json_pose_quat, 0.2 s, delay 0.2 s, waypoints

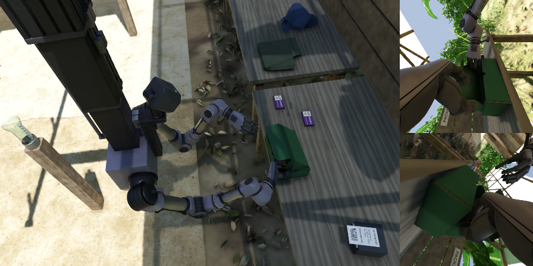R 717 -93 103, 99 14 0, -14 99 0, 0, tips 15 32 124, 20 46 124, 5 46 125, -11 47 121, -28 48 110. L 580 135 132, 86 -16 -49, -5 92 -39, 48, tips 15 -15 124, 23 -77 125, 5 -78 125, -14 -78 122, -35 -79 109. Base. Camera 343 -723 1346, -3 59 -81, 99 -10 -11
{"right": {"position": [0.717, -0.093, 0.103], "rotation": [0.706, -0.050, 0.705, 0.049], "gripper": 0.000, "thumb": [0.015, 0.032, 0.124], "index": [0.020, 0.046, 0.124], "middle": [0.005, 0.046, 0.125], "ring": [-0.011, 0.047, 0.121], "little": [-0.028, 0.048, 0.110]}, "left": {"position": [0.580, 0.135, 0.132], "rotation": [0.481, -0.118, 0.854, -0.161], "gripper": 0.048, "thumb": [0.015, -0.015, 0.124], "index": [0.023, -0.077, 0.125], "middle": [0.005, -0.078, 0.125], "ring": [-0.014, -0.078, 0.122], "little": [-0.035, -0.079, 0.109]}, "base": [0.000, 0.000, 0.000]}

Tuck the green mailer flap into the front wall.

{"right": {"position": [0.717, -0.093, 0.101], "rotation": [0.705, -0.049, 0.706, 0.050], "thumb": [0.019, 0.045, 0.121], "index": [0.020, 0.041, 0.122], "middle": [0.005, 0.044, 0.124], "ring": [-0.011, 0.046, 0.121], "little": [-0.028, 0.049, 0.109]}, "left": {"position": [0.575, 0.130, 0.142], "rotation": [0.414, -0.160, 0.876, -0.189], "gripper": 0.056, "thumb": [0.015, -0.010, 0.124], "index": [0.024, -0.083, 0.125], "middle": [0.005, -0.083, 0.125], "ring": [-0.014, -0.083, 0.122], "little": [-0.036, -0.082, 0.109]}}
